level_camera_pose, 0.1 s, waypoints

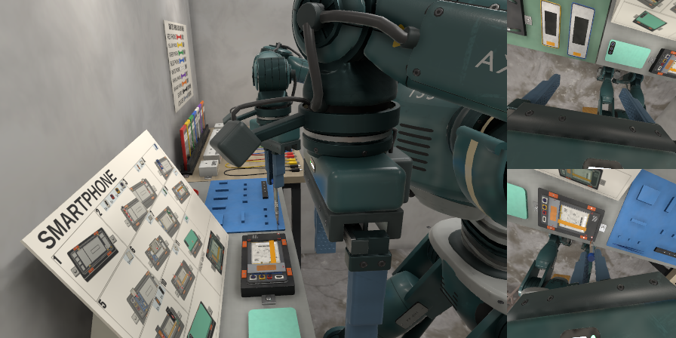R 31 272 658, 1 100 0, -51 0 86, 13. L 65 198 247, 0 100 0, -1 0 100, 110. Base. Camera 1248, -2 35 94, 100 5 0
R508568414501600500449500586013 L516549312500600500499500600110 B500500500

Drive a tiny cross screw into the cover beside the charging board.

R508569414500600500411500545000
